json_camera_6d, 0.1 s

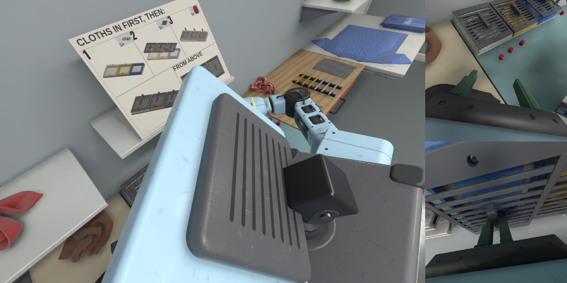R -24 -52 1025, -33 24 91, -68 60 -41, 13. L -208 344 612, 6 -2 100, 99 -8 -6, 79. Base. Camera 821, -9 -64 -76
{"right": {"position": [-0.024, -0.052, 1.025], "rotation": [0.650, 0.759, 0.036, -0.683, 0.604, -0.410], "gripper": 0.013}, "left": {"position": [-0.208, 0.344, 0.612], "rotation": [-0.083, -0.996, -0.015, 0.995, -0.082, -0.059], "gripper": 0.079}, "base": [0.000, 0.000, 0.000]}

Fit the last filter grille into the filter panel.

{"right": {"position": [-0.024, -0.050, 1.027], "rotation": [0.650, 0.759, 0.036, -0.683, 0.604, -0.411], "gripper": 0.007}, "left": {"position": [-0.208, 0.343, 0.612], "rotation": [-0.083, -0.996, -0.016, 0.995, -0.082, -0.059], "gripper": 0.079}, "base": [0.000, 0.000, 0.000]}
